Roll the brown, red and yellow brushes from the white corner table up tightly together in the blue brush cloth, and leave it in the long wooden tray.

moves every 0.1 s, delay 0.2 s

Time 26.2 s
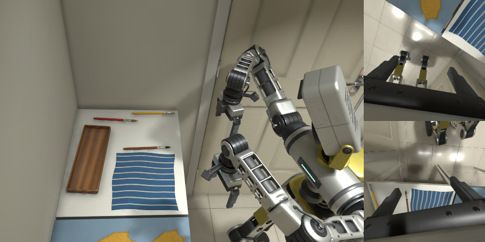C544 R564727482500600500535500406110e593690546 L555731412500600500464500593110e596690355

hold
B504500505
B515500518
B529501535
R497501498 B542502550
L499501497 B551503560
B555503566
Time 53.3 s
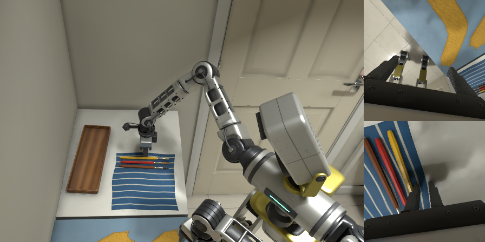C544 R490791496500600498496502600020e541687508 L533731357500600500434500575110e592690318

hold
hold
hold
R500494497505499501500
R500486493511499501500
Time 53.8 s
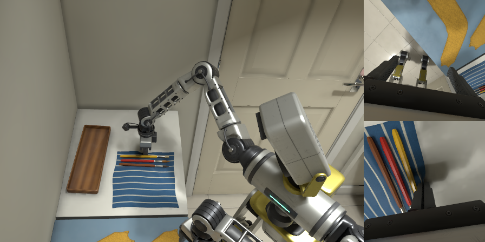C544 R489791496501600498496502600002e541687508 L533731357500600500434500575110e592690318

R501479484520500500500
R501477476526501500500e478483477
R501483471529500501500e469498478
R501491470529500501500
R500499474523500501500e463531490
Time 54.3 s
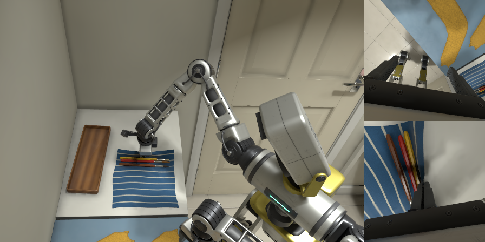C544 R490782488499595530495470595002e536680500 L533731357500600500434500575110e592690318

R499504479516500502500e472539498
R500506483513500502500
R500507483512500501500
R500506487510501500500e485545499
R501506492507501500500e488524493
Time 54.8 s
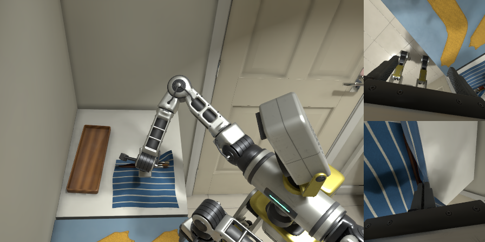C544 R490783476497578562496438578002e519696495 L533731357500600500434500575110e592690318

R500506494505500501500
R500507493504500500500
R500505494
R501502497500500500512
hold
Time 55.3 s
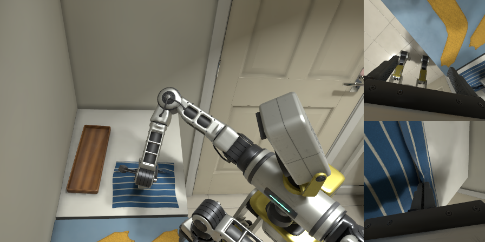C544 R491786471497571571497429571002e511706489 L533731357500600500434500575110e592690318

hold
hold
R500500498
R500498493497500500500
R500495485492500500504
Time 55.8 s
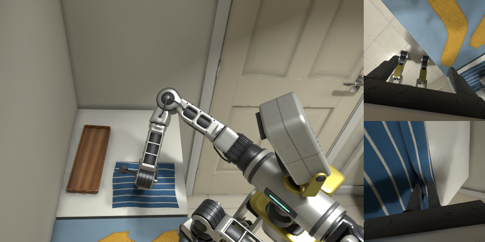C544 R491786471497571570497429571014e510705488 L533731357500600500434500575110e592690318

R501494473484500499500
R501495462477500499500
R501498453472500499500
R502501449469500499500
R502504449469500499500
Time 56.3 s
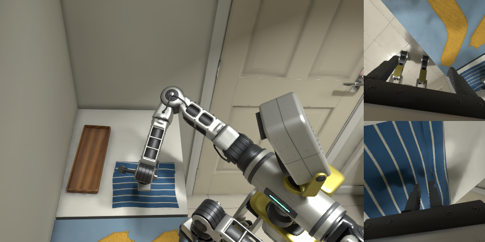C544 R491784457498587548496452587018e513708493 L533731357500600500434500575110e592690318

R501506453473500499503
R501507464480500499500
R501507477487500500500
R500504489494500500500
R500501497498500500500
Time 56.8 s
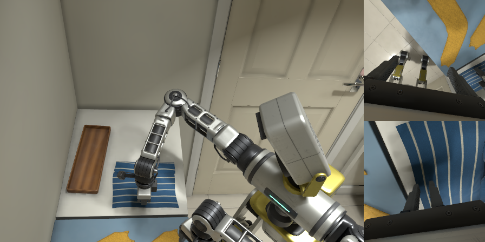C544 R492786433500600503496497600021e517715497 L533731357500600500434500575110e592690318

hold
hold
hold
hold
R500505500501500500500
R500509499
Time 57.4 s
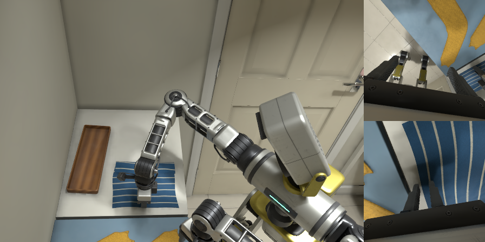C544 R492787432500600500496500600021e517716498 L533731357500600500434500575110e592690318

R500510499502500500500
R500509499
R500506499
hold
R501502500500500500479
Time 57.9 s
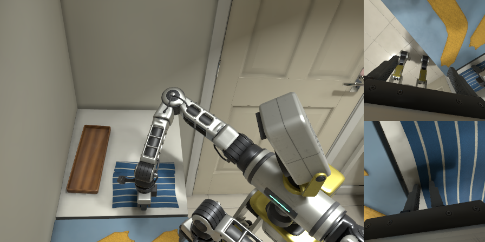C544 R492791431500600502496498600021e514710494 L533731357500600500434500575110e592690318

hold
hold
hold
hold
hold
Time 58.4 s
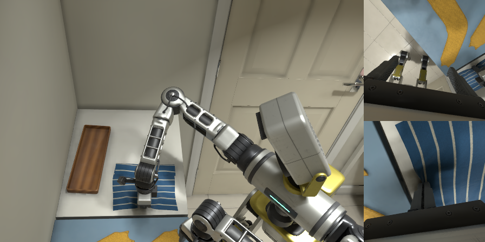C544 R492791431499600502496498600002e514709494 L533731357500600500434500575110e592690318

R500494502
R500484504499500499500
R499470508498500500500
R499459513e520552518
R500456520499500500500e519544512
